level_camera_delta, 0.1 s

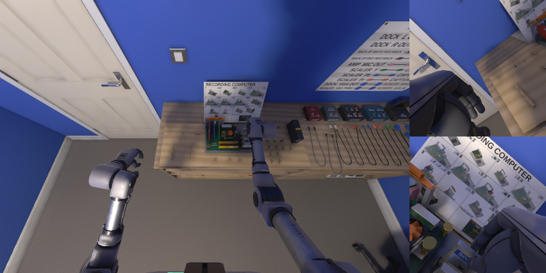R 289 793 414, 0 100 5, -5 -5 100, 3, tips 16 37 124, 21 55 125, 5 54 125, -12 43 56, -28 40 51. L -330 680 172, 0 100 0, 3 0 -100, 21, tips 15 -29 125, 22 -65 125, 5 -64 125, -11 -40 66, -27 -37 59. Base. Head 0 66. Camera 926, 0 91 41, 100 0 0

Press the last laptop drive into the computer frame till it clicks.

R500506500500500500497t507540477i498477488m500479486r500500500l500500500 L500500500500500500499t500500500i500500500m500500500r500500499l500500500
